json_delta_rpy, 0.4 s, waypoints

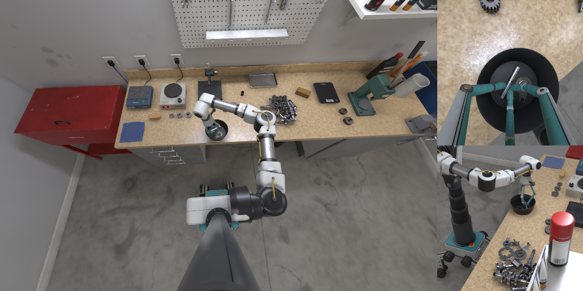R 547 -13 32, 4 -25 -97, -93 -37 5, 5, tips 0 -17 198, 4 2 199, -4 2 199. Camera 43 -9 1015, 36 -2 -93, -7 -100 0

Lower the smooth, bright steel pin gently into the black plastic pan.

{"arm": {"position": {"x": 0.3, "y": 0.2, "z": -14.5}, "rotation": {"roll": 0.1, "pitch": -0.1, "yaw": 0.0}, "grip": 0.09, "thumb": {"thumb_x": 0.0, "thumb_y": 15.5, "thumb_z": -5.1}, "index": {"index_x": -21.7, "index_y": -12.0, "index_z": -10.8}, "middle": {"middle_x": 21.7, "middle_y": -12.0, "middle_z": -10.8}}}
